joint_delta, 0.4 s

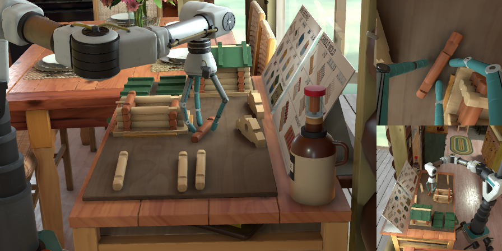R joints 70 70 -65 95 -98 93 66, 505 -385 31, -1 0 -100, -74 67 0, 46, tips 0 -30 200, 25 15 200, -26 15 200. Torso joints 312. Base. Camera -116 -1828 620, 35 87 -35, 92 -39 -4

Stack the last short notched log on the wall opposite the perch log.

R498500499500499496500499t500503501i498499500m502499500
